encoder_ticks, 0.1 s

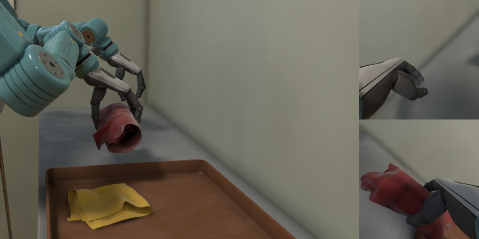R joints 41 19 -73 116 3 -99 76, 399 -35 114, 4 0 -100, 100 -5 4, 65, tips 15 8 124, 21 88 125, 4 88 125. L joints 26 49 -33 111 30 -69 40, 484 288 122, 0 0 -100, -100 1 0, 20, tips 15 -29 124, 21 -64 126, 4 -64 126. Torso joints 381. Base. Camera 265 -1105 353, 26 94 -21, 97 -26 3
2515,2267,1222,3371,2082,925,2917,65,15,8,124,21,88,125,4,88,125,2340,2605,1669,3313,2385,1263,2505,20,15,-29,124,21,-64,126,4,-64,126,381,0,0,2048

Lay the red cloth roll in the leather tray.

2528,2364,1261,3405,2139,983,2883,51,16,33,122,20,71,124,5,79,124,2341,2605,1668,3314,2385,1262,2506,20,15,-29,124,21,-65,125,4,-64,126,381,0,0,2048
